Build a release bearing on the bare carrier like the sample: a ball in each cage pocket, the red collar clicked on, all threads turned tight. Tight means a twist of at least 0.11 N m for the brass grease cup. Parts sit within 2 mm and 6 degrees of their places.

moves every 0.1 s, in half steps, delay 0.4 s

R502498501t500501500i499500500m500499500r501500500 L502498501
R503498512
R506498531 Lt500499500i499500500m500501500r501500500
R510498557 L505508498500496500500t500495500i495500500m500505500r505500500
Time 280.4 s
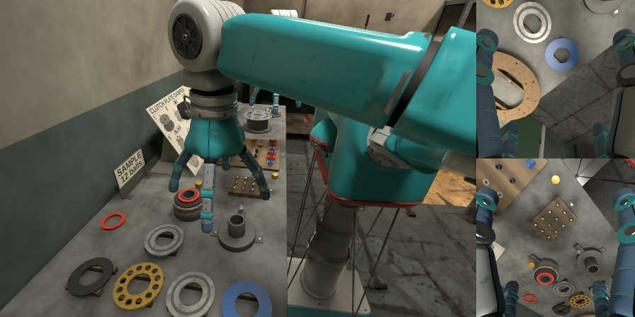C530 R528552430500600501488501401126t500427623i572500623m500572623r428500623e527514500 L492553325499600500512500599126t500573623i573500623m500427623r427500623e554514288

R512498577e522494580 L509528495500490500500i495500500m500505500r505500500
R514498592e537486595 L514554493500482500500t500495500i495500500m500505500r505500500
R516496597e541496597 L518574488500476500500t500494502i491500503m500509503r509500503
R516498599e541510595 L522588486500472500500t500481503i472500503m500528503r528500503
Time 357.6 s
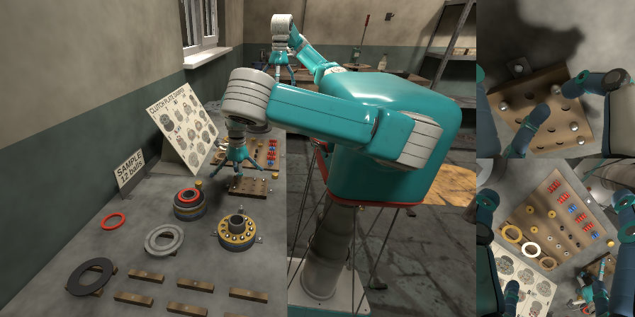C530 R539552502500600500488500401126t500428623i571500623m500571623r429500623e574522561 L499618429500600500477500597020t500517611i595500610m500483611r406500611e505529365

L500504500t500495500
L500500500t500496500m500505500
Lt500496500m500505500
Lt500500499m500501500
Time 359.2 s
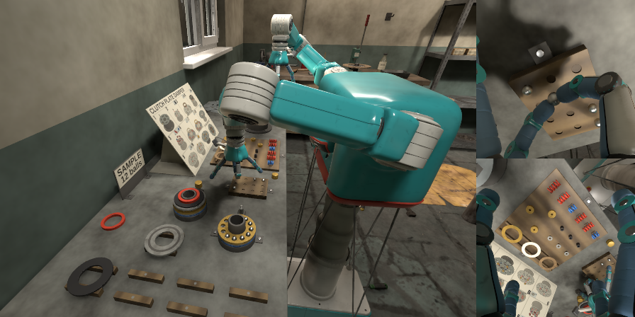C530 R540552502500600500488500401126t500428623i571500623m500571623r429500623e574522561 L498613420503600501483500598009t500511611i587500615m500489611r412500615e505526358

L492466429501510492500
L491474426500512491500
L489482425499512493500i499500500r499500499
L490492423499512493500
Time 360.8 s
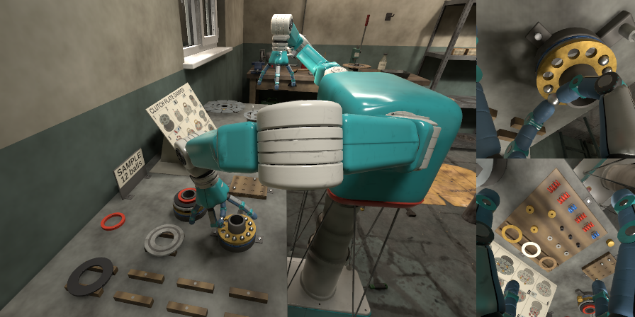C530 R540552501500600500488500401126t500428623i571500623m500571623r429500623e574522561 L489608362525597496515500599009t500511611i586500616m500489611r414500616e517528312

hold
L502504501
L502512501m500502499
L503514499t500499500m500501500
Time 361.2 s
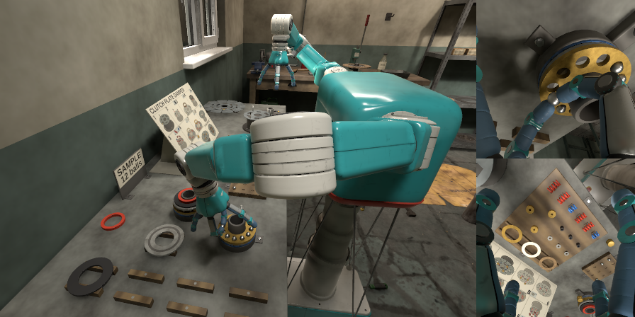C530 R540552502500600500488500401126t500428623i571500623m500571623r429500623e574522561 L490615361527596495517500598009t500511611i586500616m500489611r414500616e516531312

L503510499t500501500m500499500
Lt500502500m500498500
Lt500504500m500497500
Lm500497500
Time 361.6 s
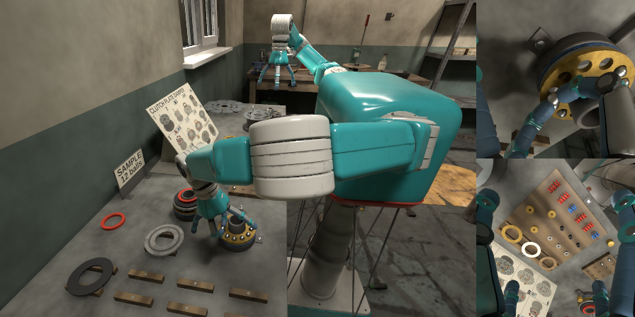C530 R540552502500600500488500401126t500428623i571500623m500571623r429500623e574522561 L490617361527596495517500598009t500511611i586500616m500489611r414500616e516532312

L500496500
L500480500499500502500m500498500
L503460503499502502500m500499500
L507438514500508504500t500501500i505500497r495500497
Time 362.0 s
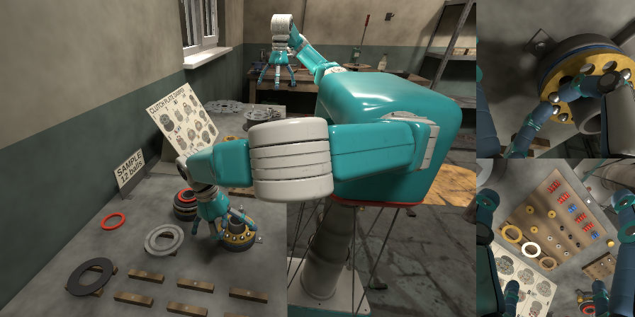C530 R540552502500600500488500401126t500428623i571500623m500571623r429500623e574522561 L490618361527596495517500599013t500513611i586500616m500487611r414500616e516533312

L513430530501512507500t500502500i506500496m500499500r493500495e508460506
L523450558502516510500i507500495r493500495e497466523
L532478582502518510500i505500496m500499500r494500495e482478540
L536492592502518510500i504500497
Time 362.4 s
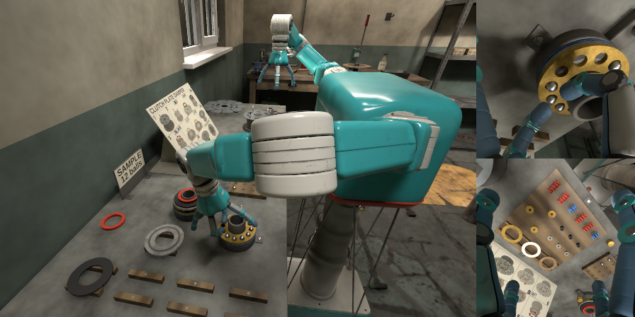C530 R539552501500600500488500401126t500428623i571500623m500571623r429500623e574522561 L490612361526596495519500598016t500515611i587500615m500485611r414500616e516531312

L537496595502516510500
L537498595505516509500
L537500595505518509500r499500499
L535502594505518509500
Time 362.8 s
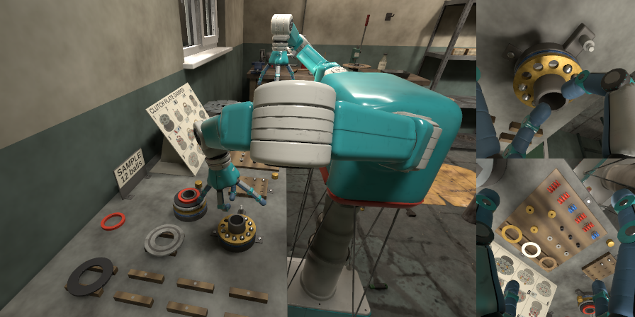C530 R540552502500600500488500401126t500428623i571500623m500571623r429500623e574522561 L495604375518598494530501595019t500516611i594500610m500484611r406500610e516524316

L534510591505516509500e478498580
L535522590505516509500
L535532585505518509500
L532538582507518510500
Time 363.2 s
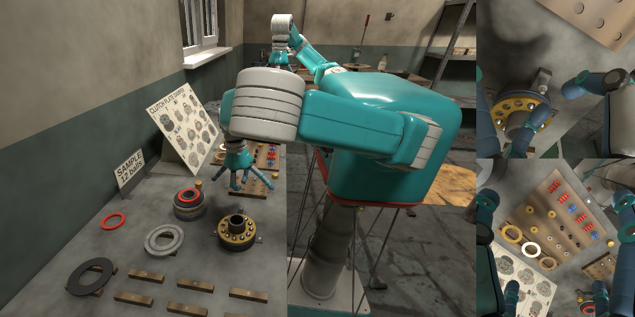C530 R540552501500600500488500401126t500428623i571500623m500571623r429500623e574522561 L503604396511599494543501591019t500516611i596500609m500484611r404500609e510523330

L529538574507514510500
L521534555504510506500
L515526535503508503500
L508514517
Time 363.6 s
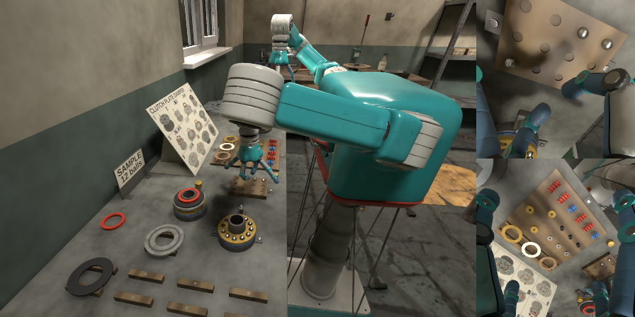C530 R540552502500600500488500401126t500428623i571500623m500571623r429500623e574522561 L511610415504600497554501584019t500516611i596500609m500484611r404500608e506525349

hold
hold
hold
L501506498
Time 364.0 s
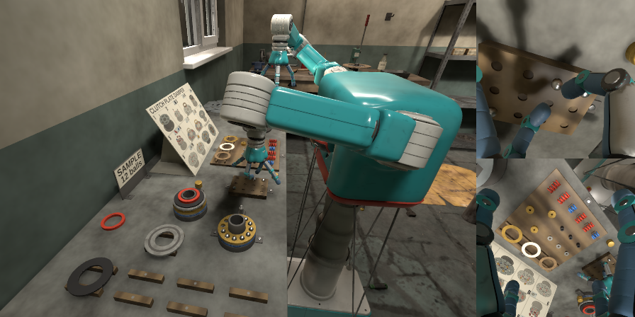C530 R540552502500600500488500401126t500428623i571500623m500571623r429500623e574522561 L515617426500600499560501580019t500516611i596500609m500484611r404500608e504530362

L503516499502500501500
L503522499
L501520498t500496500m500504500
L500512500t500495500m500505500
L502504501t500495500
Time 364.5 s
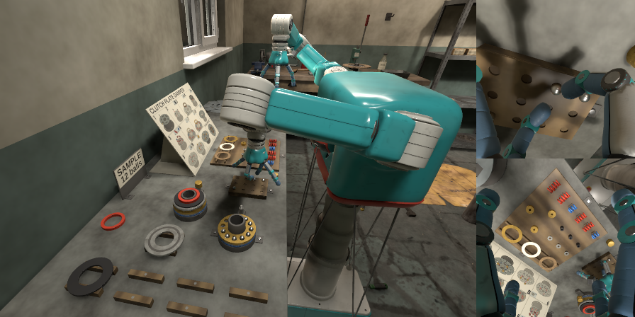C530 R540552502500600500488500401126t500428623i571500623m500571623r429500623e574522561 L515619426500600500560500580019t500516611i596500609m500484611r404500608e504531362

Lt500496500m500505500
Lt500496500m500505500
Lt500500499m500502499r501500501
Lt500498497i498500502m500505496r503500502
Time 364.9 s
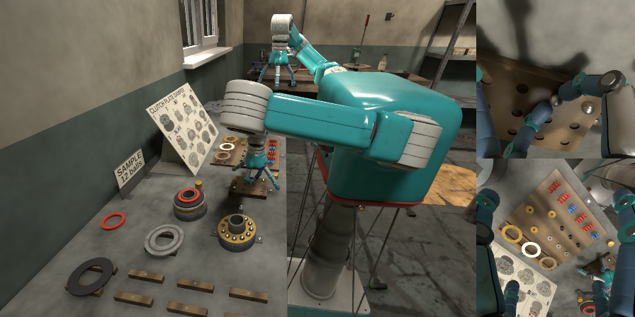C530 R540552502500600500488500401126t500428623i571500623m500571623r429500623e574522561 L515622426499600500560500580012t500513611i596500609m500487611r404500608e504534363

L501496498i495500504r505500504
L501488498t500496498i494500505m500505497r505500504
L500474496i494500504r504500503
L496464489499500497500i495500504r505500503e504476486
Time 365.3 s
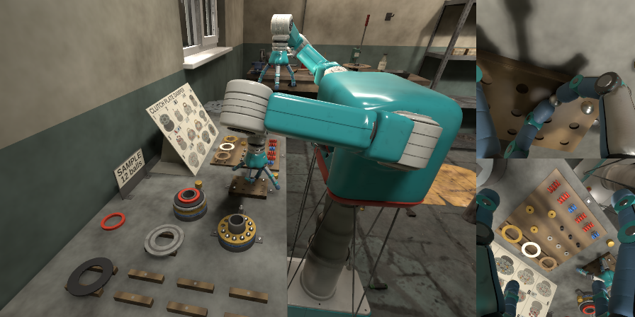C530 R540552502500600500488500401126t500428623i571500623m500571623r429500623e574522561 L515622426499600500560500580009t500511611i596500609m500489611r404500609e504534363

L490454474497500497500i494500504r505500503e505468469
L484448456495502496500e506468452
L480448445496502494500e508470442
L477452442496502494500i497500502r502500502
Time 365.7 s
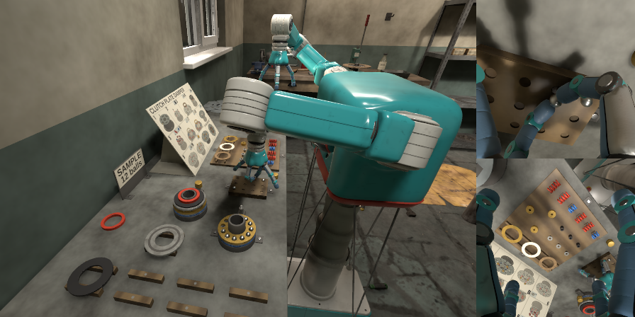C530 R540552502500600500488500401126t500428623i571500623m500571623r429500623e574522561 L515619425500600500560500580008t500510610i589500614m500489610r410500613e504532362

L476454439494502493500
L476456439494500493500
L474466434494500493500r504500503
L473478431494502493500
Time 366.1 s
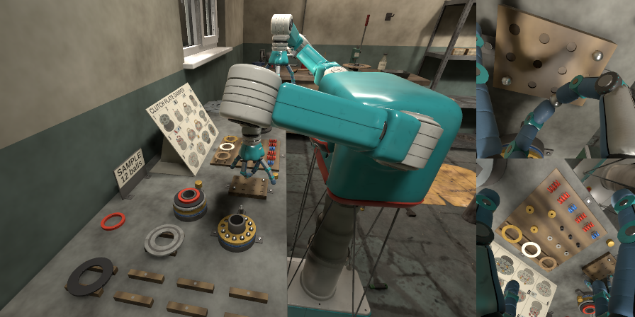C530 R540552501500600500488500401126t500428623i571500623m500571623r429500623e574522561 L511609415503600498561500579008t500510610i584500618m500489610r414500615e505525352

L472490429494502493500r505500503
L472496429496502494500
L471498428496500494500
L471498428493500495500e517502457
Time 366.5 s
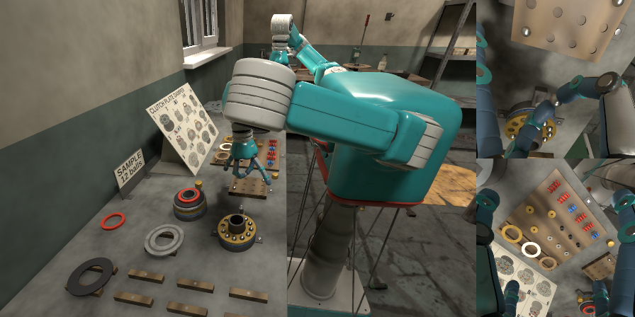C530 R540552502500600500488500401126t500428623i571500623m500571623r429500623e574522561 L506602404508600494561500579008t500510610i583500619m500489610r415500617e508522339

L472498429493502495500e518500460
L472498429494502493500e516504463
L472506429494502493500e515508467
L474516434493502495500e509514474
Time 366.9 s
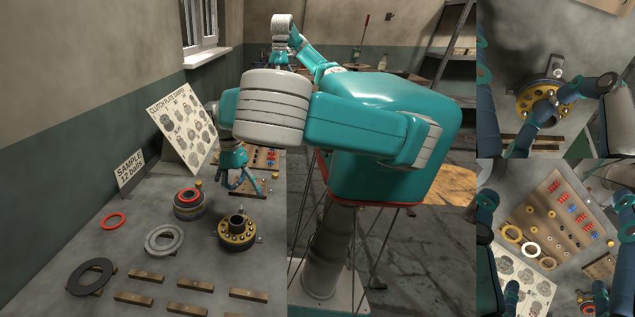C530 R540552501500600500488500401126t500428623i571500623m500571623r429500623e574522561 L498601386513599491562499578008t500510610i582500619m500489610r420500620e511523327

L481536454495500496500e499524488
L492556474496500494500e487532505
L498556490495502496500
L499540497
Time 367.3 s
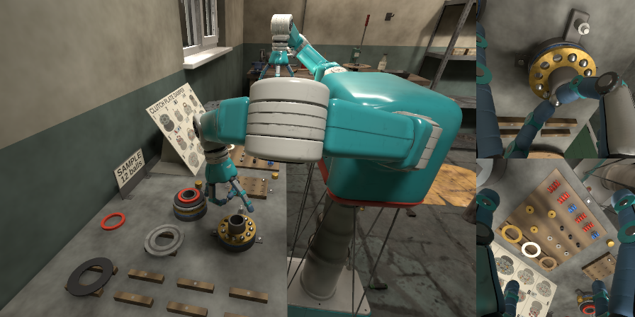C530 R540552501500600500488500401126t500428623i571500623m500571623r429500623e574522561 L491602371517598486563500577008t500510610i582500619m500489610r420500620e514524319

L502520501500500500500
L502504501
L502498501500500500500
hold
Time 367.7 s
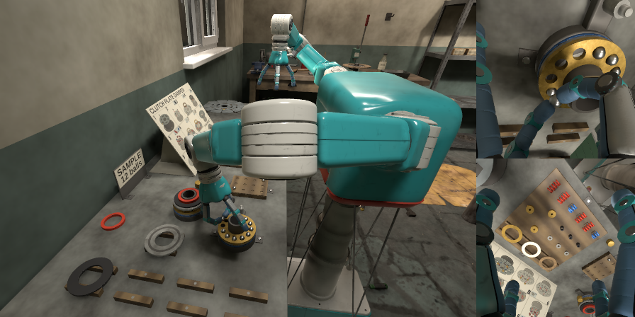C530 R539552501500600500488500401126t500428623i571500623m500571623r429500623e574522561 L489613366521596483564500577008t500510610i582500619m500489610r420500620e513529318

L502498501
L502504501
L503512503498500499500t500498499m500504498
L501512503t500499499m500501499
L502508501t500501500m500499500
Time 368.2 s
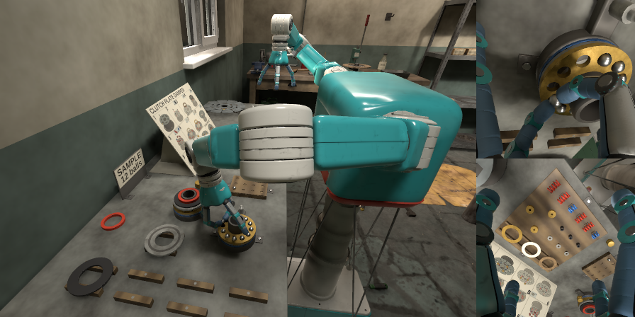C530 R540552502500600500488500401126t500428623i571500623m500571623r429500623e574522561 L489615366521596483564500577008t500510610i582500619m500489610r420500620e512531319

L503504499t500502500m500498500
Lt500503500m500497500
hold
L500494500t500502500m500498500
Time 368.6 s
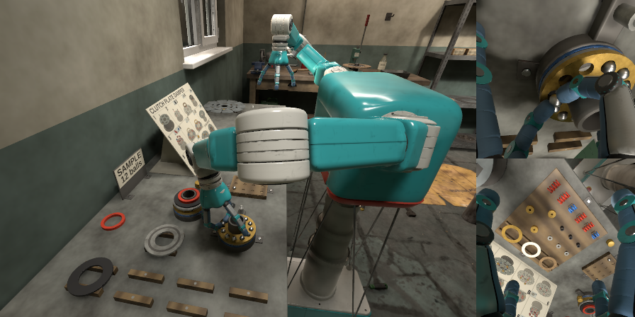C530 R539552502500600500488500401126t500428623i571500623m500571623r429500623e574522561 L489617366521596482564500577008t500511611i582500619m500489611r420500620e511532320

L500478500t500502500
L502458501502502501500i504500497r495500497
L506432507505508504500i508500494r490500494
L511418516506514507500t500502501i509500494m500498501r489500493
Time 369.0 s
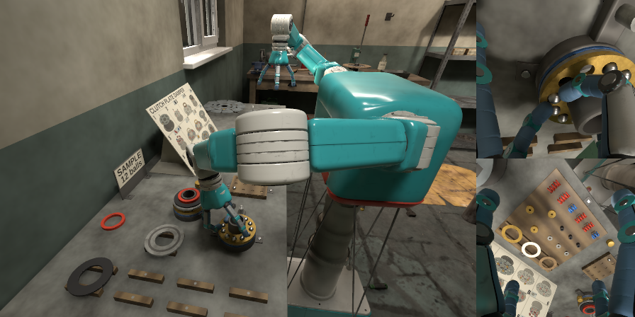C530 R540552502500600500488500401126t500428623i571500623m500571623r429500623e574522561 L489618366521596482564500577014t500513610i582500619m500486610r420500620e511533320

L525436544506516507500i509500493r490500493e507462510
L541464571507516505500i507500495r493500494e493472532
L549484587507518505500m500499500r495500496
L550494590508518508500r497500497
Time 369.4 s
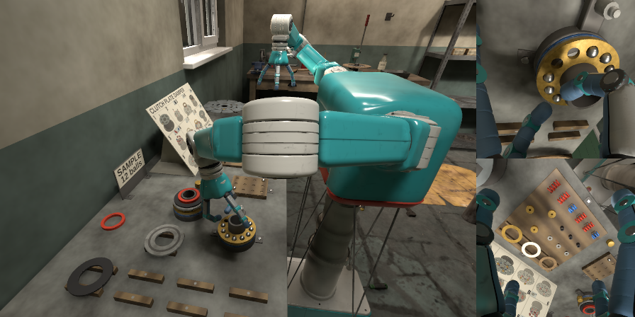C530 R539552501500600500488500401126t500428623i571500623m500571623r429500623e574522561 L490607367518597483567500574016t500515610i587500616m500486611r414500616e513529318

L553498589508516508500i503500497
L552498591508516506500i503500497r499500499
L550504590508518506500i503500497e480498570
L549514587510518507500e482502575
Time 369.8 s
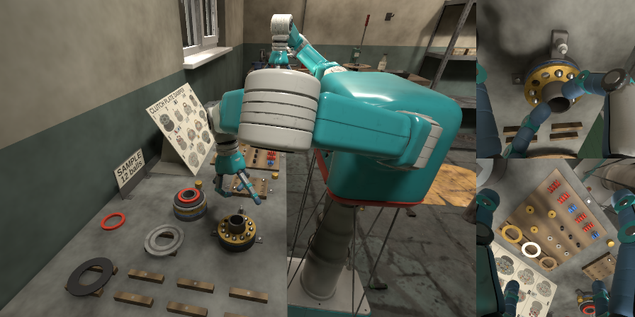C530 R539552502500600500488500401126t500428623i571500623m500571623r429500623e574522561 L499600382512598486576500565019t500517611i593500611m500484611r405500610e513522323

L549530583509516504500e481514573
L547542577509516504500
L542550573509516504500
L538548567509516504500
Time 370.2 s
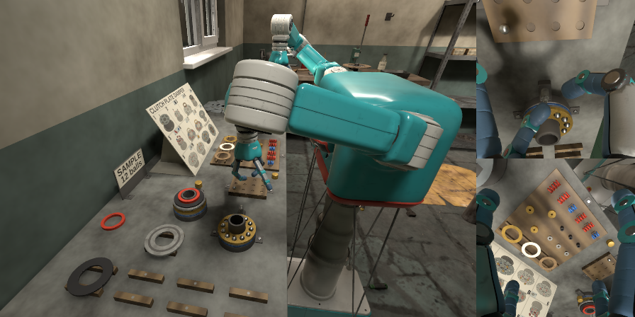C530 R540552502500600500488500401126t500428623i571500623m500571623r429500623e574522561 L510602402506599491584500554020t500517611i594500611m500484611r404500608e508522337

L530542550507512503500
L519532532505508502500
L510516513
hold
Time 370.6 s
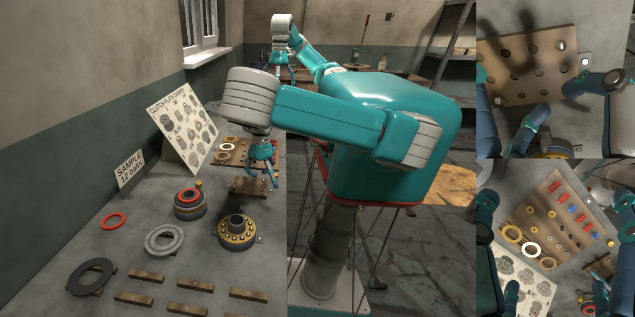C530 R539552502500600500488500401126t500428623i571500623m500571623r429500623e574522561 L518610417502600496589500545020t500517611i594500611m500484611r404500608e505527354

L502498501
hold
hold
L501506498501500503500
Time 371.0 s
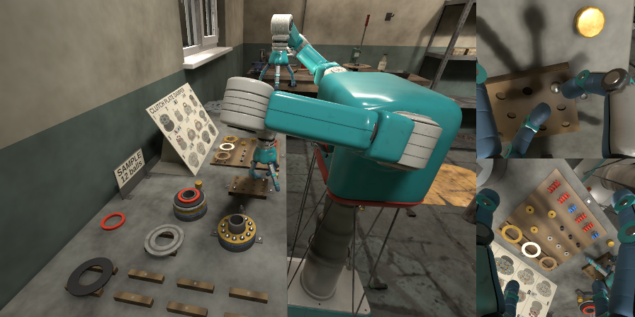C530 R540552502500600500488500401126t500428623i571500623m500571623r429500623e574522561 L523617425501600499592500539020t500517611i594500611m500484611r404500608e504532362

L501516498
L503522499
L501520498t500496500m500504500
L501512498t500495500m500505500
L500504500t500495500m500505500
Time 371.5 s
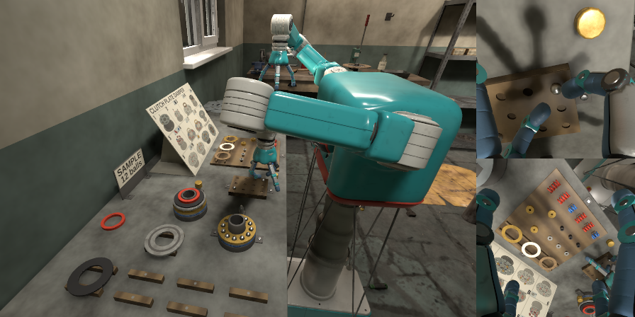C530 R540552502500600500488500401126t500428623i571500623m500571623r429500623e574522561 L523618425500600500592500539020t500517611i594500611m500484611r404500608e504532362

Lt500495500m500505500
Lt500496500m500505500
Lt500500499i502500498m500502498r501500501
Lt500498497i499500500m500505496r505500504
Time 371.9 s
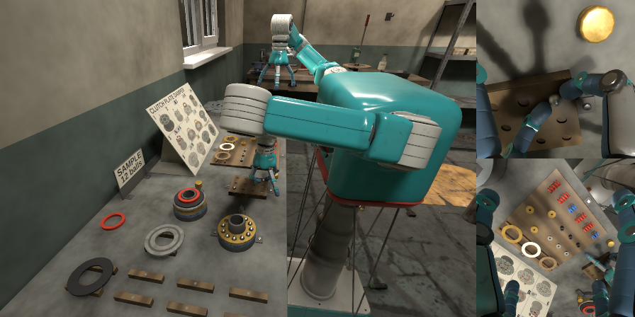C530 R539552502500600500488500401126t500428623i571500623m500571623r429500623e574522561 L523622424500600500592500539014t500514611i594500611m500486611r404500608e504535363

L502498501i497500502
L501488498t500497498i497500503m500505497r505500504
L499474493i498500502r505500504
L493464486r505500504
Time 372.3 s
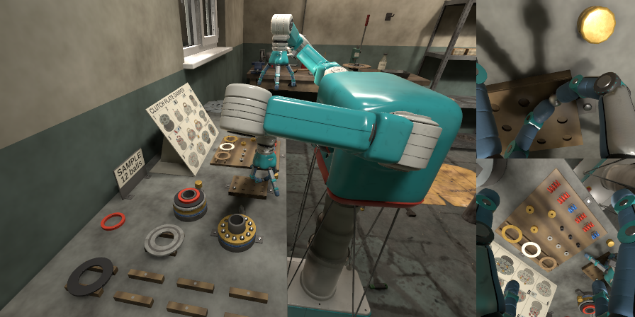C530 R540552501500600500488500401126t500428623i571500623m500571623r429500623e574522561 L523622424499600500592500539009t500511611i593500611m500489612r404500608e504535363

L482460466496500498500i499500501r506500504
L472460449493502497500i499500501r506500504e506468452
L466462439491502496500r506500504e508468447
L465466435489502495500r505500503
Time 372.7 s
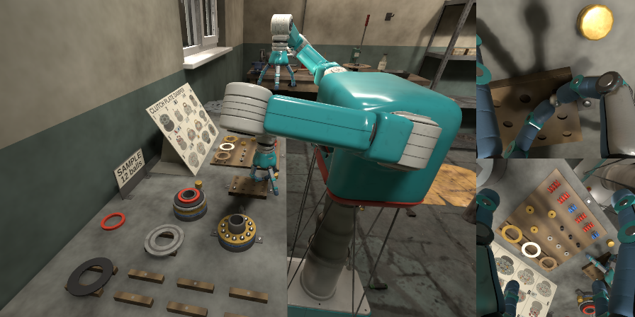C530 R540552502500600500488500401126t500428623i571500623m500571623r429500623e574522561 L523621424500600500592500539008t500511610i589500615m500489610r409500612e504534362

L464472432491502496500
L463480431491502496500
L461488430491502496500
L461494430491500496500r502500501
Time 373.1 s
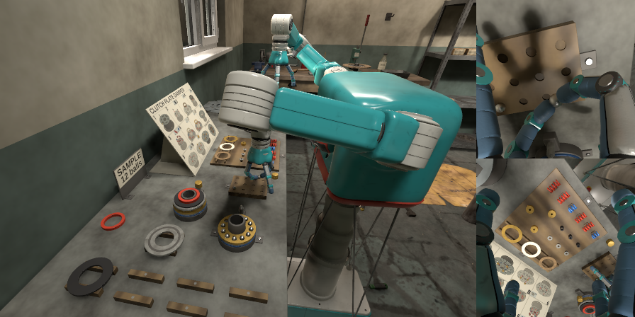C530 R539552501500600500488500401126t500428623i571500623m500571623r429500623e574522561 L518613416501600497592500538008t500511610i587500616m500489610r415500617e505527352

L461498430489500495500
L461498430489502495500
L461498430490502498500e514496463
L463500431490502498500e513498464
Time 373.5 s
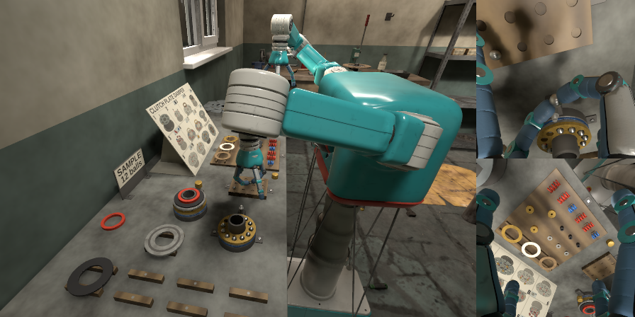C530 R540552501500600500488500401126t500428623i571500623m500571623r429500623e574522561 L508608399504599489593500537008t500511610i587500616m500489610r419500619e507525339

L464504432491502496500e512502468
L466514437491502496500
L477526459
L489530480496500500500
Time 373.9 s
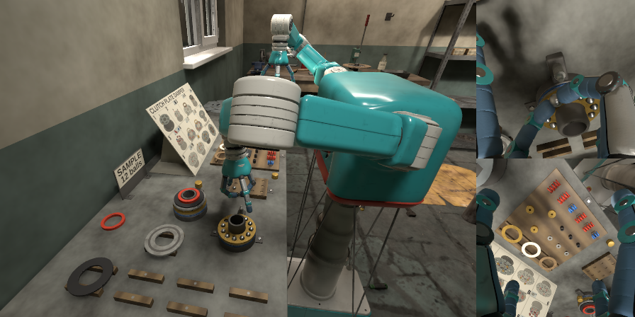C530 R539552502500600500488500401126t500428623i571500623m500571623r429500623e574522561 L500608386507598482593500536008t500511610i587500616m500489610r421500620e509525329

L496520494496500500500
L501506498
hold
hold
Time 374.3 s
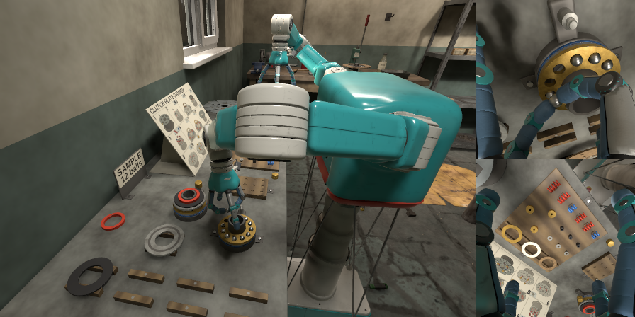C530 R539552501500600500488500401126t500428623i571500623m500571623r429500623e574522561 L492612371509597476594500535008t500511610i587500616m500489610r421500620e511527324

L502504501
L504512502t500498499m500504498
L504514500t500499500m500501500
L503508499t500501500m500499500
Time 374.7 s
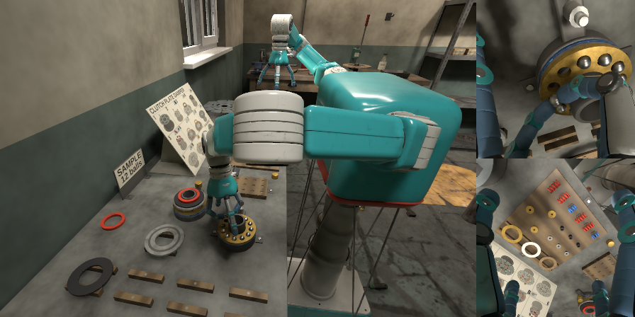C530 R539552502500600500488500401126t500428623i571500623m500571623r429500623e574522561 L491615370509596474594500535008t500511610i587500616m500489610r421500620e510529325

L502502501t500502500m500498500
L502500501t500503499m500497499
hold
L502496501t500502500i504500497m500498500r492500496
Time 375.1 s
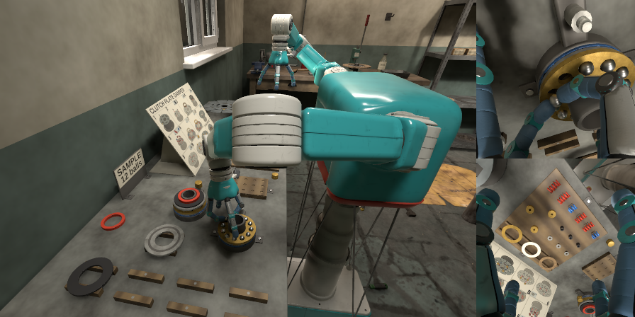C530 R539552502500600500488500401126t500428623i571500623m500571623r429500623e574522561 L491617371509596474594500535009t500511611i587500616m500489611r421500620e510530325

L502482505502500501500t500501501i505500496r489500493
L504468517i507500495m500499501r490500493
L506464542507504503500i506500495
L508468567514508504500t500502500i505500495m500498500r496500497
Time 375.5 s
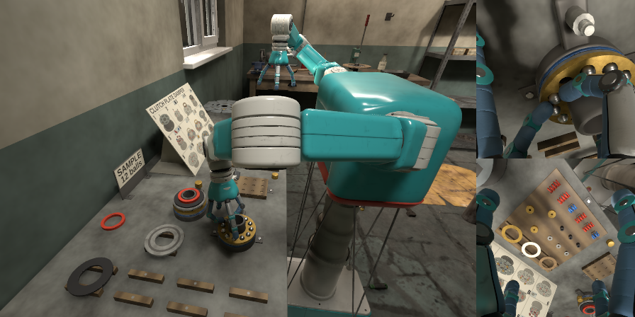C530 R539552502500600500488500401126t500428623i571500623m500571623r429500623e574522561 L492618371509596474594500535014t500514610i587500616m500487610r421500620e510531325

L509474583515508505500i504500497m500498500
L511482590515506505500r495500496e486492546
L512496593517508505500
L511512590516508507500r497500497
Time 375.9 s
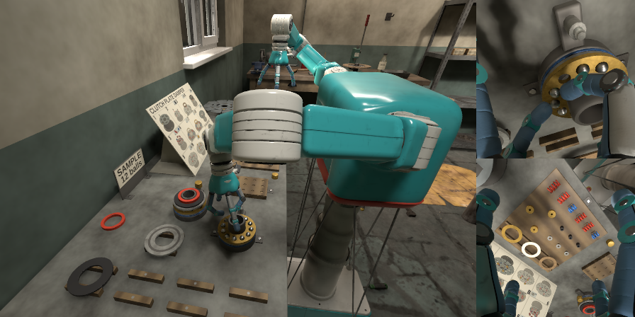C530 R540552501500600500488500401126t500428623i571500623m500571623r429500623e574522561 L492613375508597477594500534016t500515611i592500612m500485611r413500616e510528326

L511524584517508505500r497500497
L510526577515506505500r496500497
L507524558512506503500r496500497
L505520537508504501500r497500497
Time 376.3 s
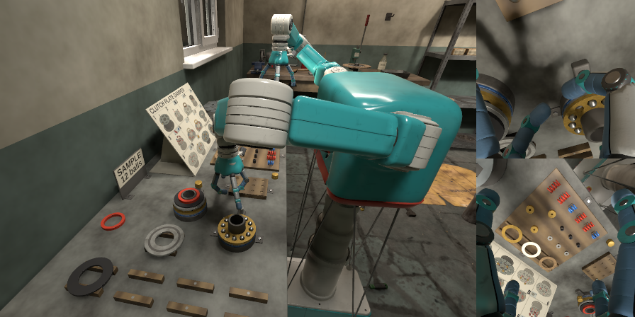C530 R539552501500600500488500401126t500428623i571500623m500571623r429500623e574522561 L494609392504599486596500529020t500517611i596500609m500484611r409500613e507527335

L504510517r497500497
Lr497500497
L500498500
Lr498500498
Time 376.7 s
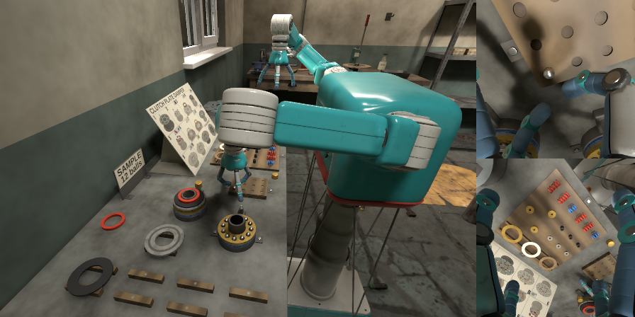C530 R539552502500600500488500401126t500428623i571500623m500571623r429500623e574522561 L497615411500600498597500523020t500517611i596500609m500484611r408500612e504533345

L501500498
L501508498
L499518497501500503500
L499522497
L501520498t500496500m500504500
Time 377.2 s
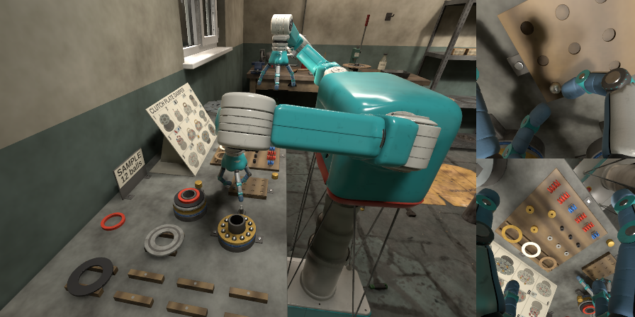C530 R540552502500600500488500401126t500428623i571500623m500571623r429500623e574522561 L497617413500600500597500523020t500517611i596500609m500484611r405500609e504535346

L500514500t500495500m500505500
L502506501
Lt500496501m500504501
Lt500502501m500504501
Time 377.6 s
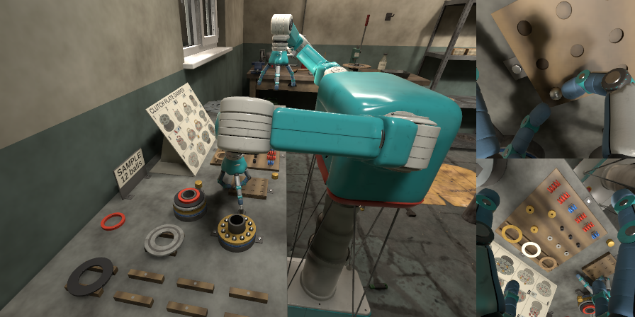C530 R539552502500600500488500401126t500428623i571500623m500571623r429500623e574522561 L496621413499600501597501522020t500517611i596500609m500484611r404500608e503537346

Lt500501500m500501500
Lt500499498i498500502m500503497r501500501
L503498499t500497498i495500504m500503497r503500503
L503490499i495500504r505500504
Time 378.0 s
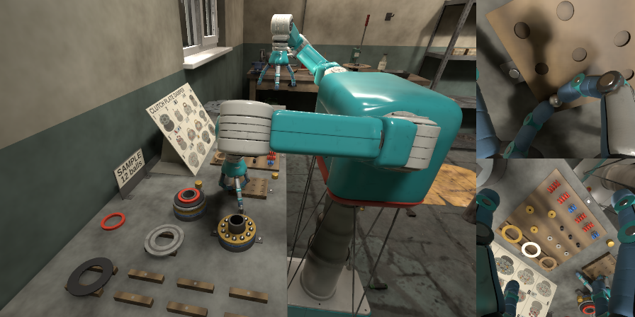C530 R540552502500600500488500401126t500428623i571500623m500571623r429500623e574522561 L496623413499600501597501523010t500512610i596500609m500488610r404500608e503538347

L502472501498502499500t500497499i495500504r505500504
L500456500499504497500i495500504r505500504e504470500
L501438494496510494500i495500504r505500504
L500430485493516490500i494500504r506500504
